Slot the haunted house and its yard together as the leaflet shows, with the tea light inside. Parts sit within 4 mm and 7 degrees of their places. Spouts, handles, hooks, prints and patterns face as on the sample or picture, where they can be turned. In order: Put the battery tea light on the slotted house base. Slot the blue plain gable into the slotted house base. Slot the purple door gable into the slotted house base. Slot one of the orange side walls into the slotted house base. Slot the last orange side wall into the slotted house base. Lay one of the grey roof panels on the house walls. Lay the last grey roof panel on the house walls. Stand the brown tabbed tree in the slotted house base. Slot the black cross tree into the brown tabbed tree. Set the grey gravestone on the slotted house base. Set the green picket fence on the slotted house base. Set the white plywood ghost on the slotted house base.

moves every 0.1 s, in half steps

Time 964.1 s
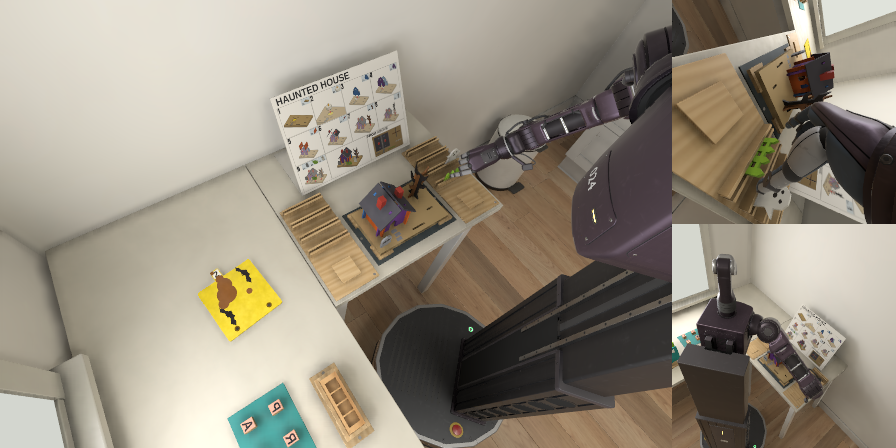C559 R603710427472587542416500446055t513493604i512585605m505536562r492534556l482533550e653613397

R495512505
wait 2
R498500498
hold
R496506501
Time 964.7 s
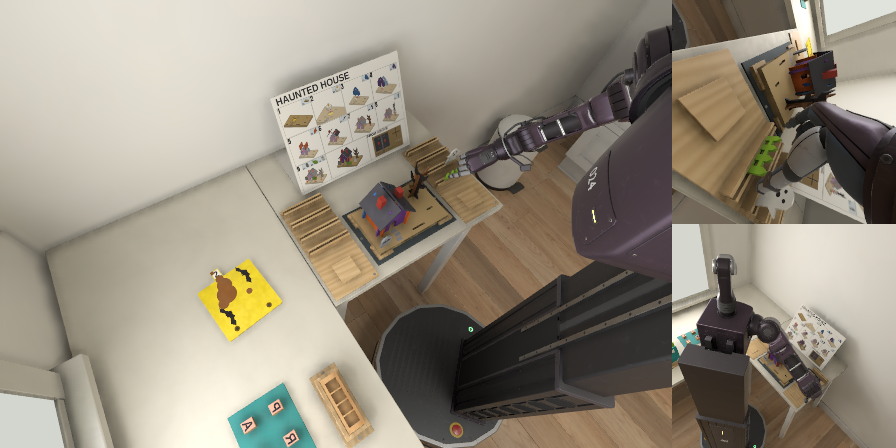C559 R602711427473587542416500446055t513493604i512585605m505536562r492534556l482533550e651614397

R491514507
R486526510
R486532514
R486530512
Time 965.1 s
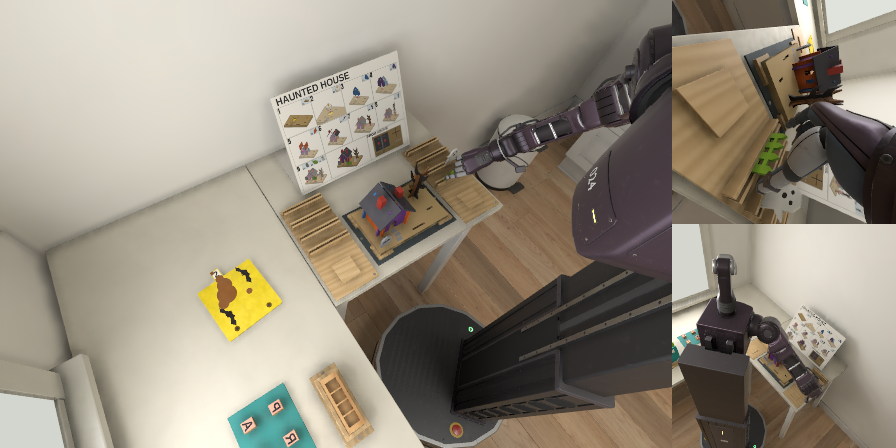C559 R601715429472586542416500446055t513493604i512585605m505536562r492534556l482533550e646619396

R490524511500502498500
R493514505
hold
hold
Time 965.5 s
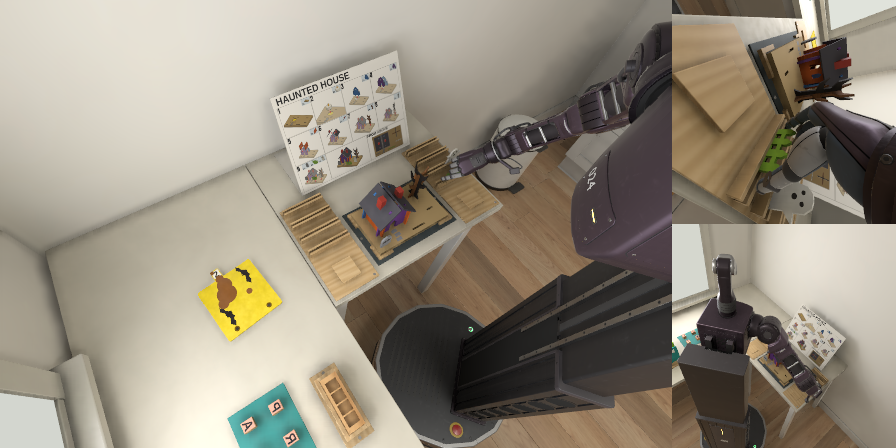C559 R600719431473587542416500446055t513493604i512585605m505536562r492534556l482533550e640622396

hold
Rt500507500i500494500
hold
Rt500506500i500495500
Rt500506500i500495500
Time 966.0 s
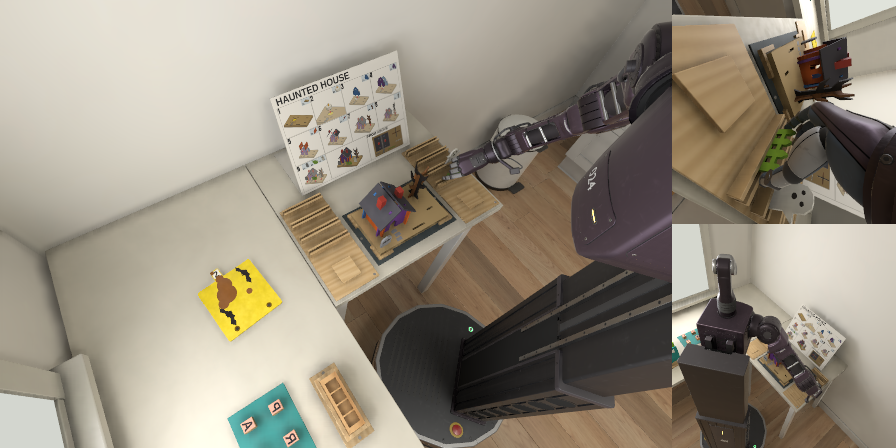C559 R600719431474587542416500446045t513500604i512579605m505536562r492534556l482533550e641622396

Rt500507500i500494500
Rt500503500i500498500
Rt501517500i501485501m500500499r500500498l500500499
Rt502532496i503468497m500500497l500500498
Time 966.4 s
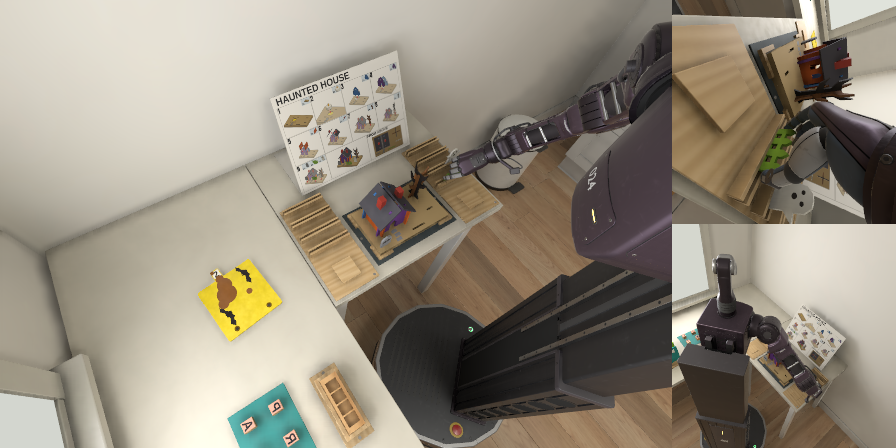C559 R600719431474587542416500446042t513503604i512577605m505537562r492533556l482533550e641622396

Rt503544490i504456490r500500497
Rm500500497l501500498
Rt503543489m500500497r500500498l501500498
Rr500500498
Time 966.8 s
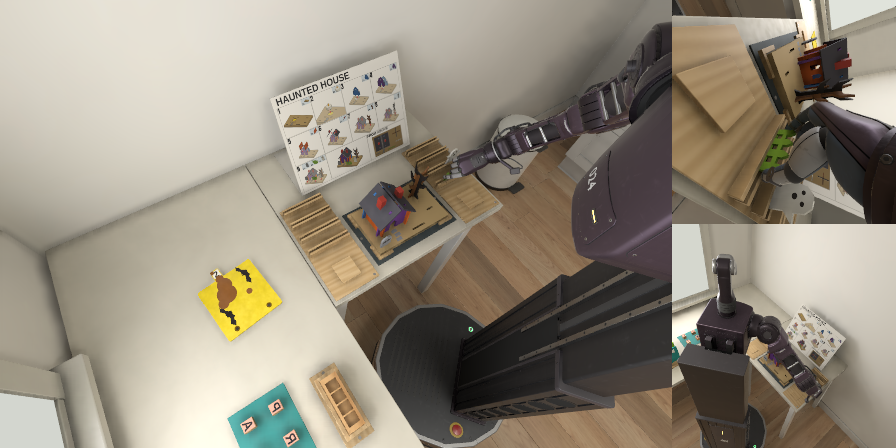C559 R600719431474587542416501446039t512505605i510576605m505537557r492533552l483533547e641622396

Ri507457490m500500497r500500498l500500498
hold
Rm500500498r500500498l500500498
Rm500500498r500500498
hold
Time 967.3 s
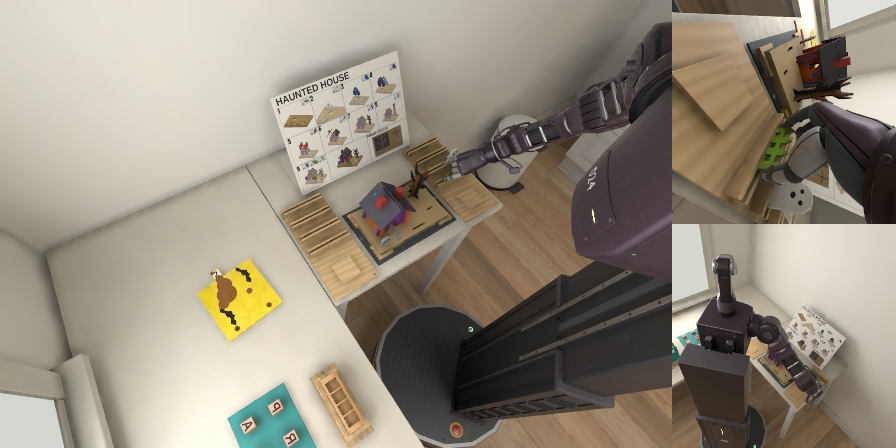C559 R599718431473587542415500447039t513505605i517577606m505537554r492533549l482533544e641622396

hold
R500492498t503542489i499456489m500501499r500501499l500501499
R500482498500500498500
R501464492
R499450480498500498500t505543486i497457486r500501499l500501499
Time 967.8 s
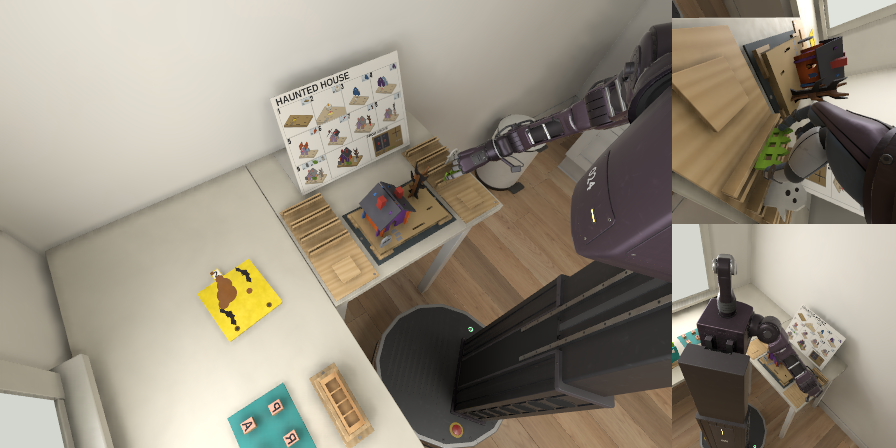C559 R600715431474587543415501447035t511508605i522573606m505538553r492534548l482534544e645619397

R502454446497500495500
R504470410495502493500t510541487
R503484385495504493500
R496490378493504493500t502539488i507456488r499501499
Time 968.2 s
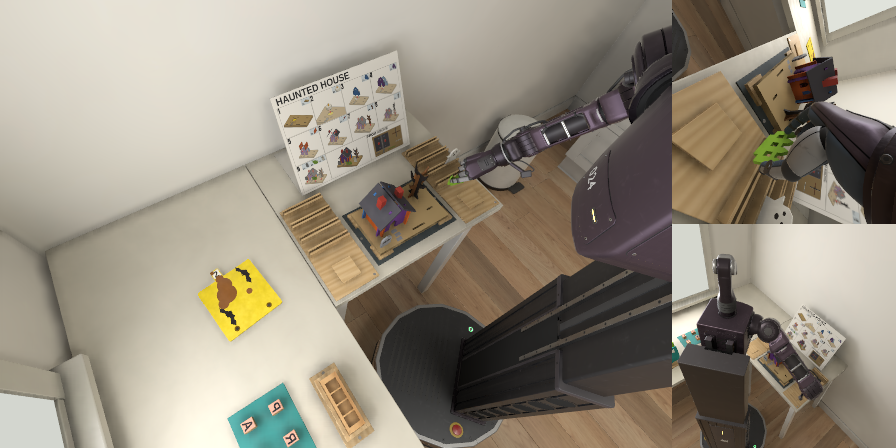C559 R601709417478589541414503449034t520510604i510575605m505538553r492535548l482535543e656611395

R478496377493502493500
R454498388t496539488i508456487
R423498405498500500500t495539488r500501500
R402498424501500504500
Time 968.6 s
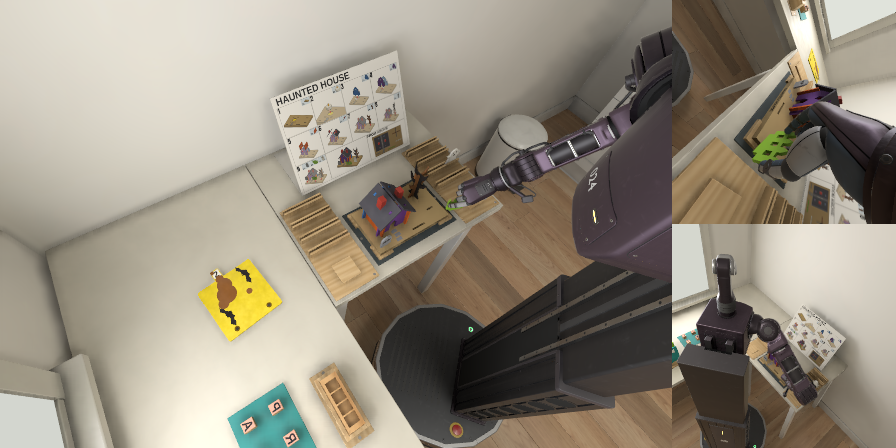C559 R593708395482590538414504450034t519510604i510575605m505538553r491536547l482535543e659614389

R391500445503500507500t495539488
R395504458503498509500
R407512470503498509500
R429518477505498509500t499538488i508454486
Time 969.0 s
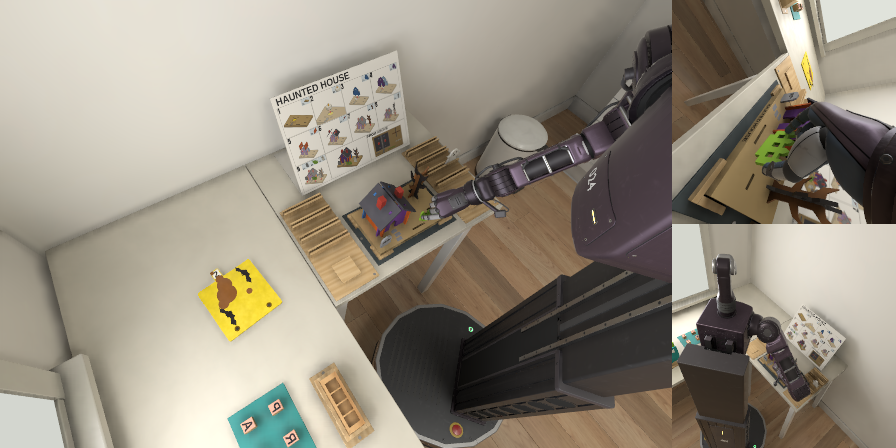C559 R574709386477589540414501449034t515510604i510576605m505538553r491536547l482535543e650623386

R458520485
R481518491
R494512497
R498506498t499538488
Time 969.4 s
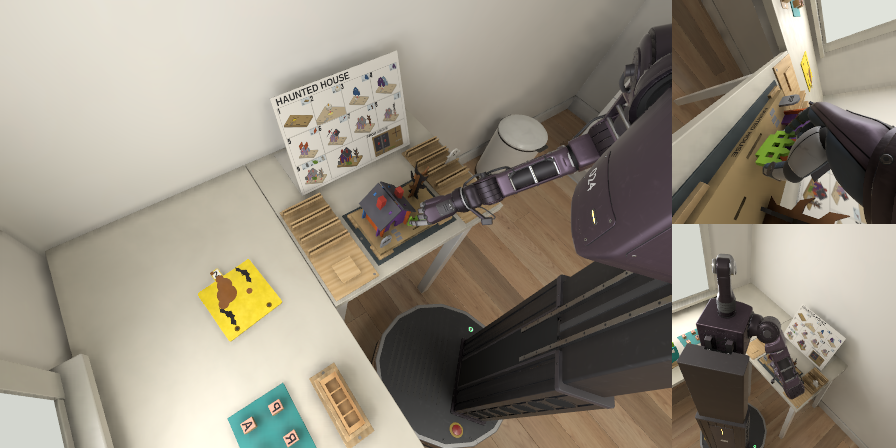C559 R568713385475587541414499449034t514510604i510576605m505538553r491536547l482535543e646628382

hold
hold
hold
R502502498502492502500
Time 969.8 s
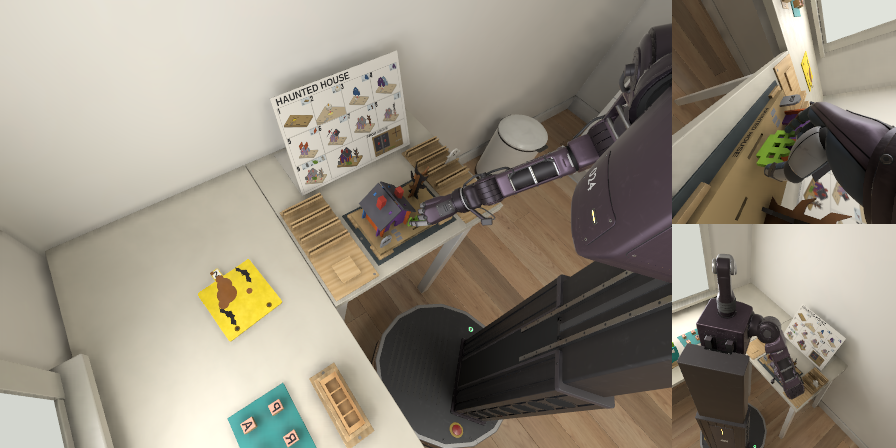C559 R568713384475587541414499449034t512511604i510576605m505538553r491536547l482535543e646628382

R504504499504486503500
R506506499506482503500
R506504499506482503500
R506504499506482503500
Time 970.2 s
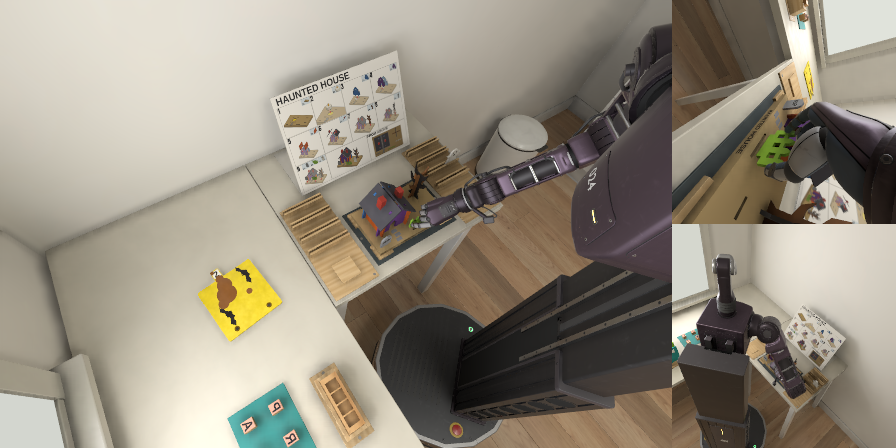C559 R569714384468586541420499440034t512511604i510576605m505538553r491536547l482535543e646627384

R505504497504482503500t500537488i507452486
R503504496502488502500
hold
hold
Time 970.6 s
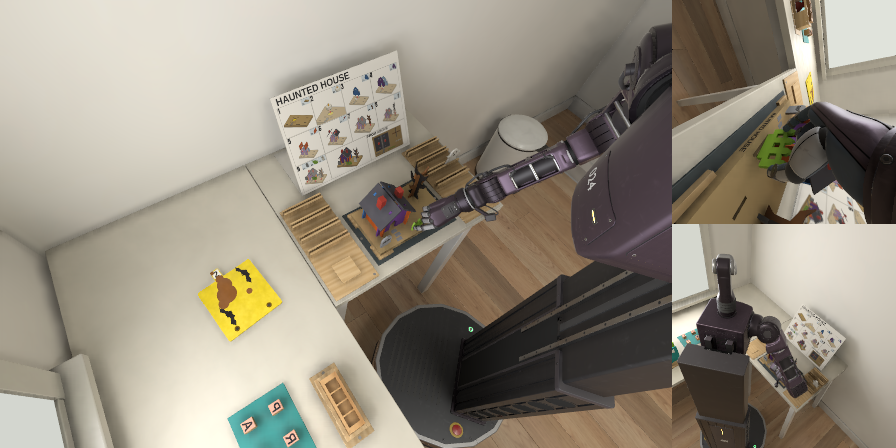C559 R570714384464584539425499434034t508511604i514577605m505538553r491536547l482535543e645627386

Rt505536489
hold
Rt508537489
hold
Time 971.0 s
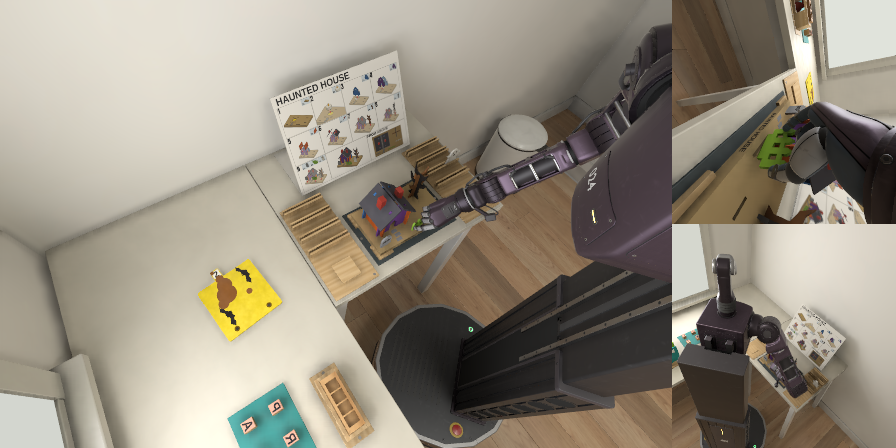C559 R570714384464584539425499434034t508511604i514577605m505538553r491536547l482535543e645627386

R498500502
hold
hold
hold
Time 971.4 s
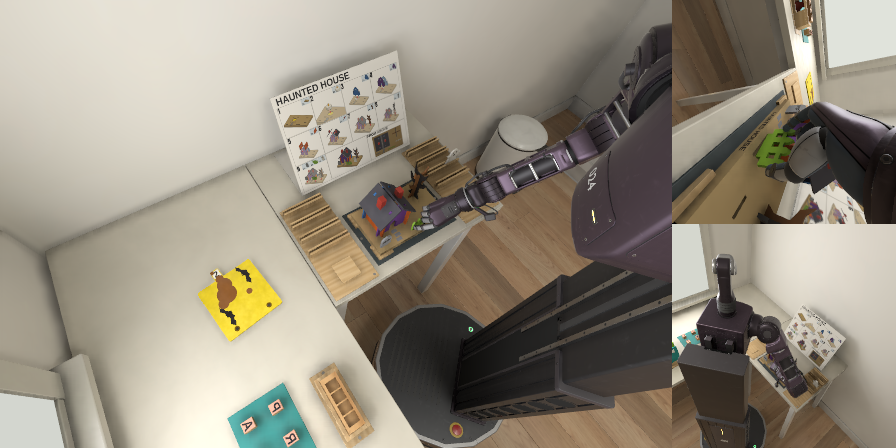C559 R570714384464584539425499434034t511511604i514577605m505538553r491536547l482535543e645627386

R496500497499504504500t506537489
R498500498499508508500
R499500496498512510500
R501500496499512508500
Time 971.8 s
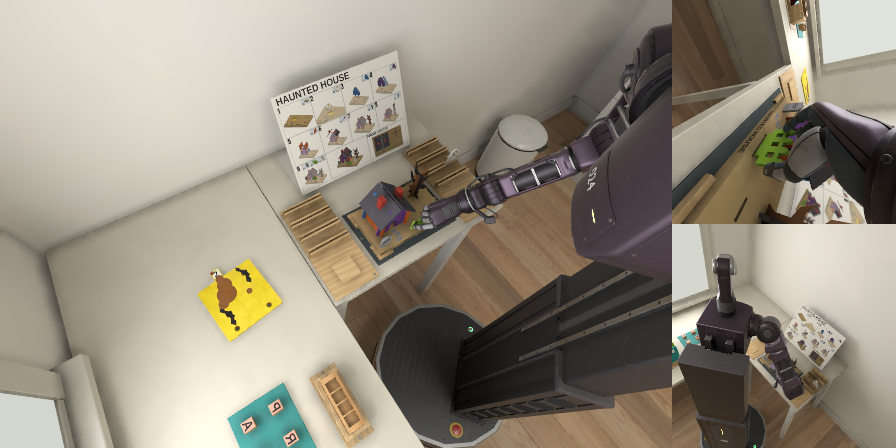C559 R569714384462583541422494438034t513510604i514576605m505538553r491536547l482535543e646628381

R500502498
R500504500
R498508500
R498508500
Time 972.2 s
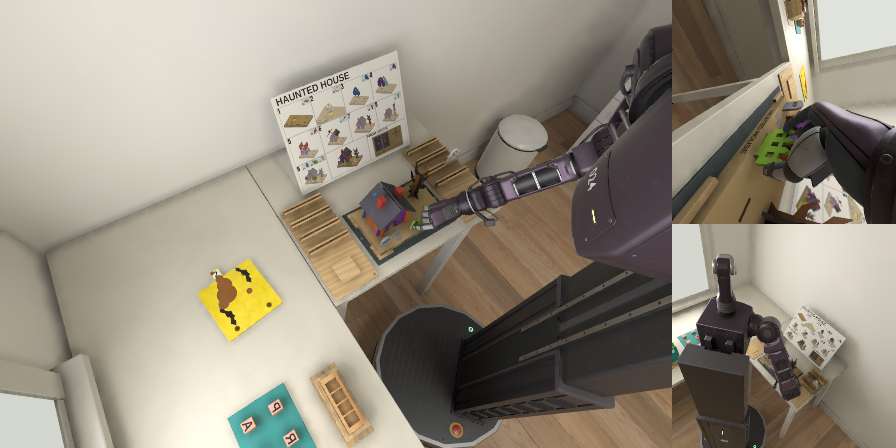C559 R570715384462583541421493439034t513510604i514576605m505538553r491536547l482535543e647629378

R498506498
hold
R498502498500500500500
hold
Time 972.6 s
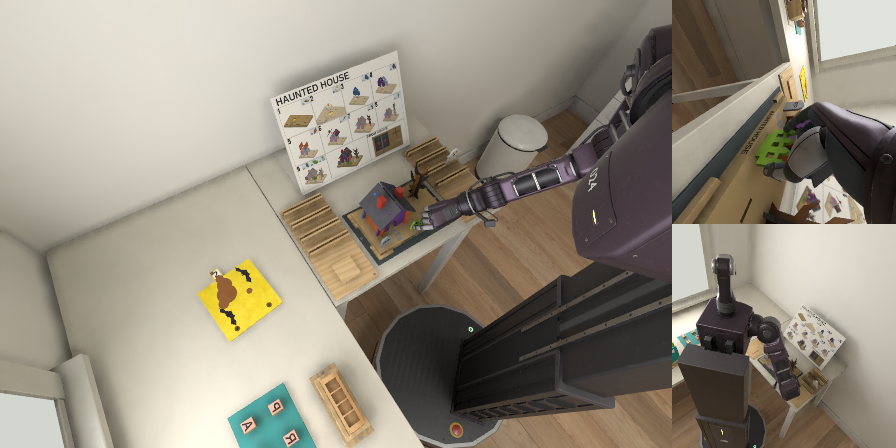C559 R570716384461582541421493439034t513510604i513576605m505538553r491536547l482535543e647629378

hold
hold
R498504500503496496500
R496504499503496494500
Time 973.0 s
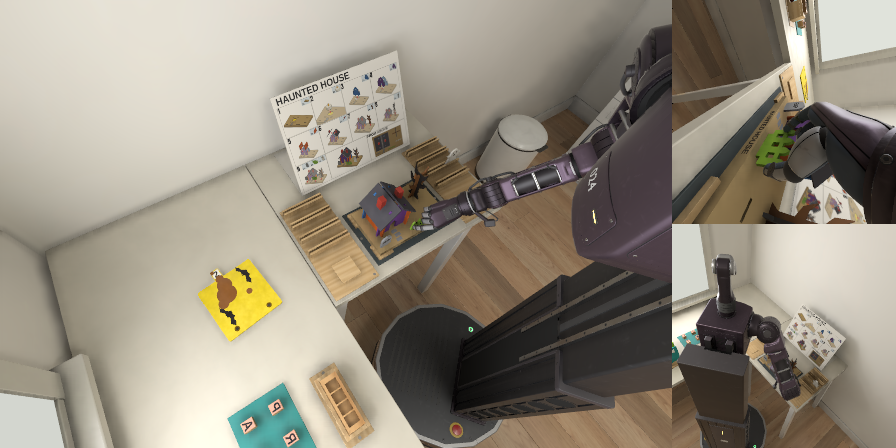C559 R570716384461582541422494438034t513510604i513576605m505538553r491536547l482535543e646629378

R496506499501496492500
R496506499
R496508499
R498510498
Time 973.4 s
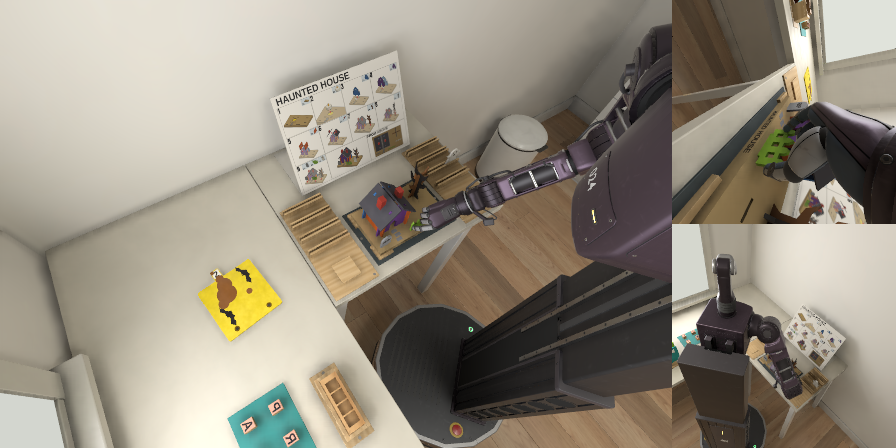C559 R570717384463583541422496437034t513510604i513576605m505538553r491536547l482535543e645629380

R498510498
R498510498
R498510500
R498510500
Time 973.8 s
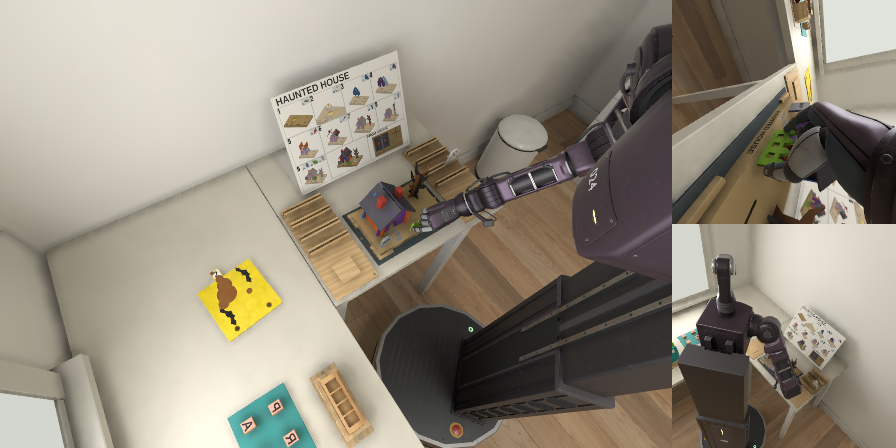C559 R570718384463583541422496437034t513510604i512576605m505538553r491536547l482535543e645630379

hold
R496500499500500500500
R496500499500500498500
hold
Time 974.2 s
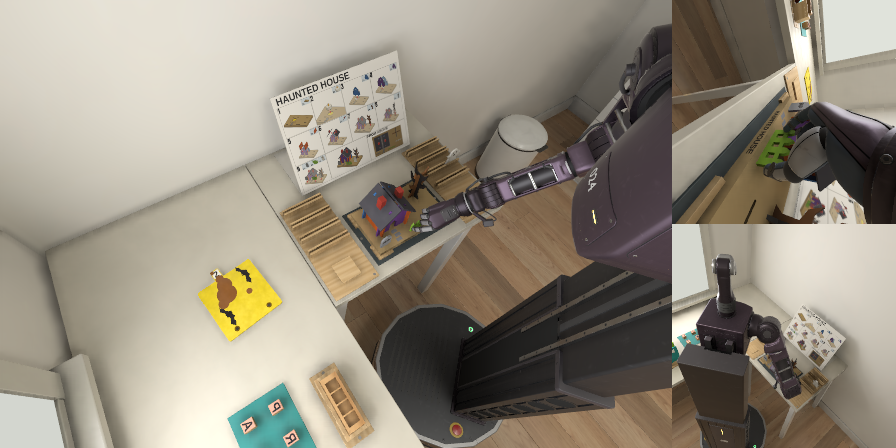C559 R570718384463583541422496437034t513510604i513576605m505538553r491536547l482535543e645630379

hold
hold
hold
R498500500
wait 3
Rt504536490i504455488
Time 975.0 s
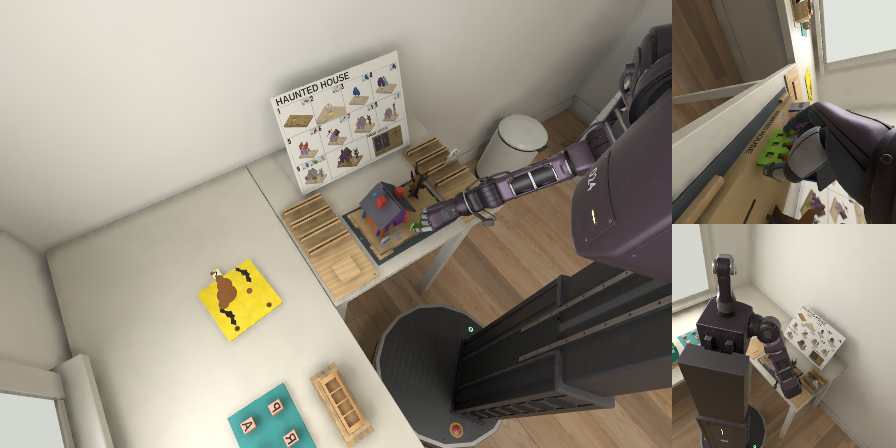C559 R570717384463583541422496437034t513510604i513576605m505538553r491536547l482535543e645630380

Rt502518497i501477498
Rt500499500i501500500
Rt500498500i501503500
Rt500496500i501505500
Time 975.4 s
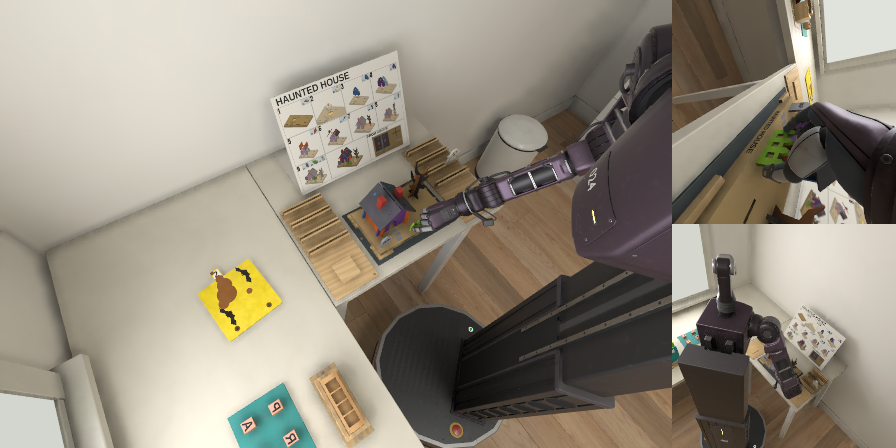C559 R570718384463583541422497437037t513508604i513577605m505538553r491536547l482535543e645630380

Rt500484499i500511499m500499503r500499502l500500501
Rt500479498i500512498m500499506r500498503l500499503
Rt500485498i500507498m500499506r500499502l501498504
R498500498t500494499m500500505r500499505l501499504
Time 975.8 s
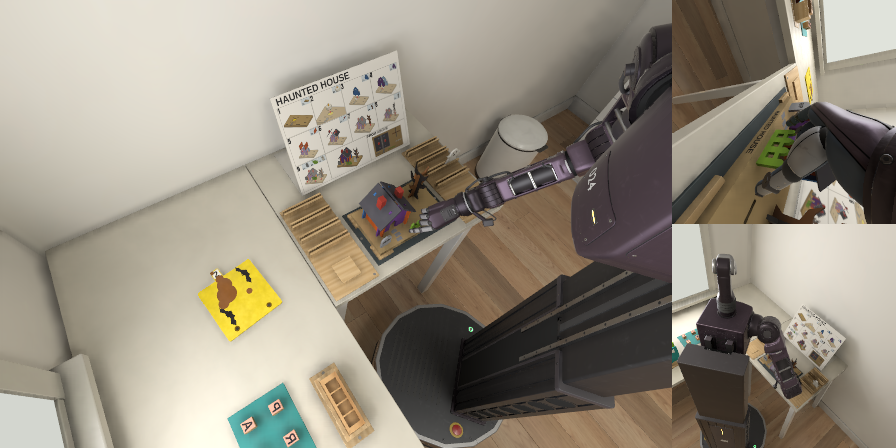C559 R570718384463583541422497437061t513489603i513589604m505536558r492535550l482534545e645630380

Rm500500504l500500503
Ri499500500l500500503
Rt500501500r500500502
Rr500500502
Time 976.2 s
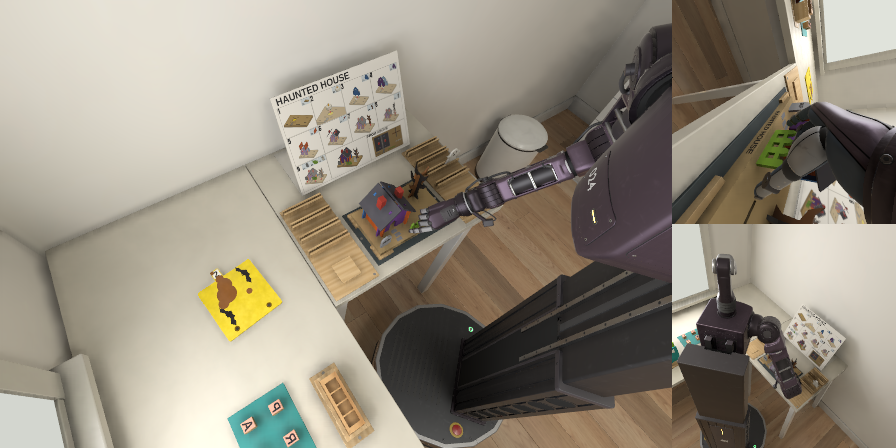C559 R570718384463583541422497437061t513489603i513589603m505536562r492534554l482533549e645630380

hold
Rl500500501
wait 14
R501496496
R503488492
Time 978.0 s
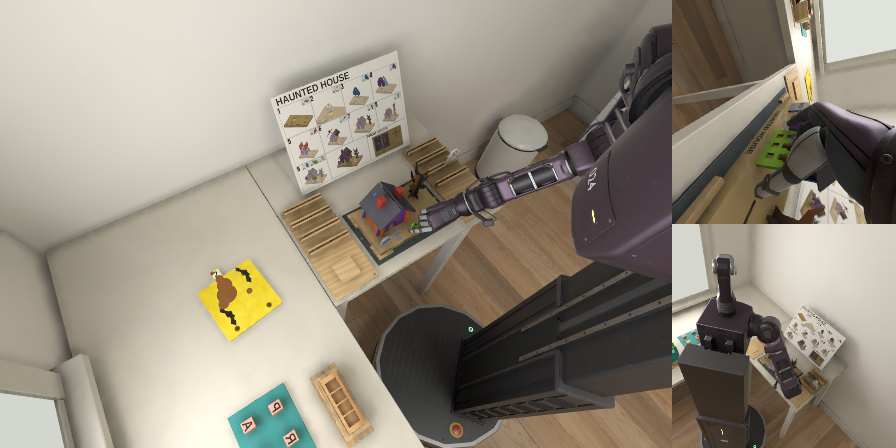C559 R570717384463583541422496437061t513489603i512589603m505536562r492534555l482533550e645630380

R508478487
R513468482
R515466482
R512472486
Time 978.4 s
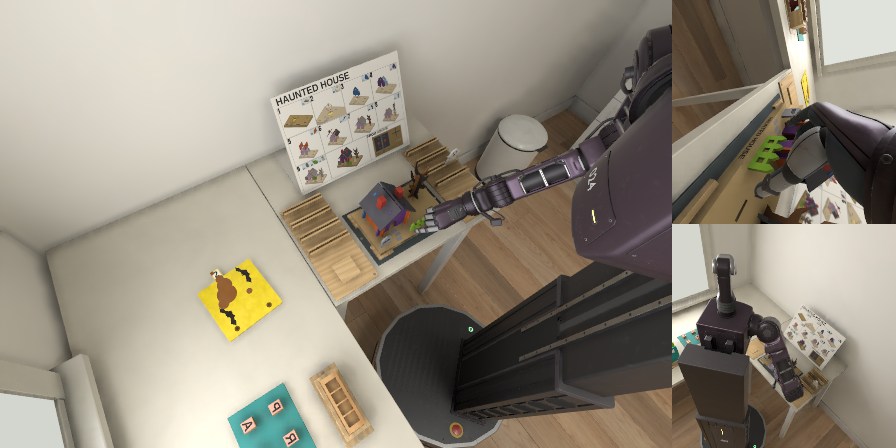C559 R572711381463584541422497437061t513489603i512589603m505536562r492534555l482533550e650626380

R505484493
hold
R498498498
hold
hold
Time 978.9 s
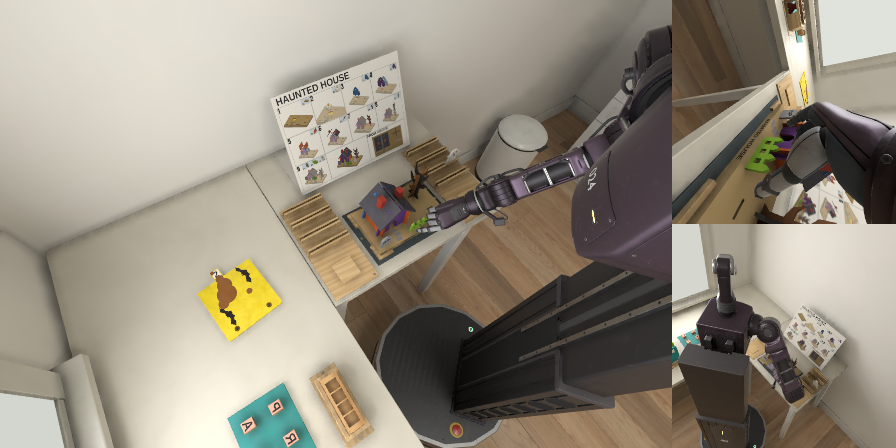C559 R573710380463583541422497437061t513489603i512589603m505536562r492534555l482533550e652625380

hold
Ri502500500m500500505
Ri504500501m499503520
Ri506501501m499522537
Ri506500500m500549536
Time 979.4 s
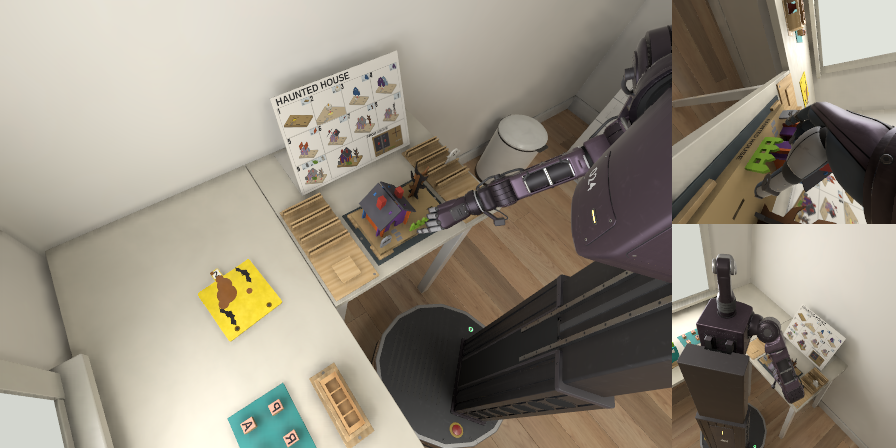C559 R573710380463583541422497437063t513489603i516590604m504540583r492534555l482533550e652625380

Rm501549522
Rm501530505
Rm501513499
Ri500503499
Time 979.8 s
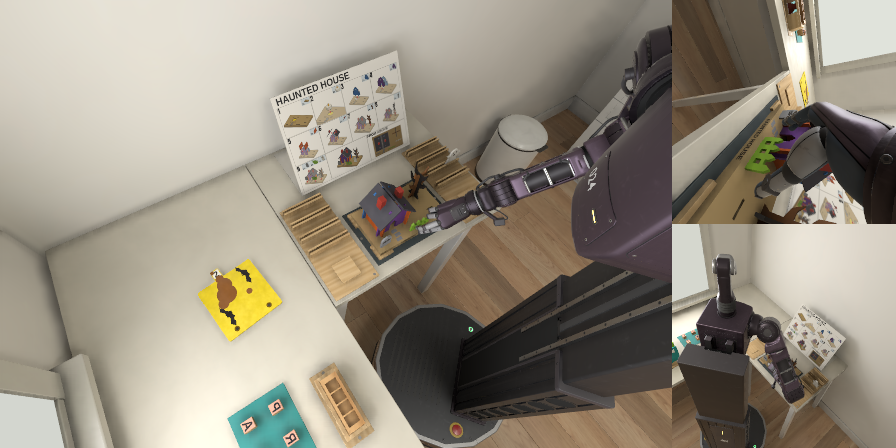C559 R573710380463583541422497437081t513489603i520586605m505587605r492534555l482533550e652625380

R498500500t500512502i500495500m500492500
R499498504498504500500t500518502i500490500m500487501
R501494508496508499500m500487500
R506488515492518501500t500511500i500495498m500488500
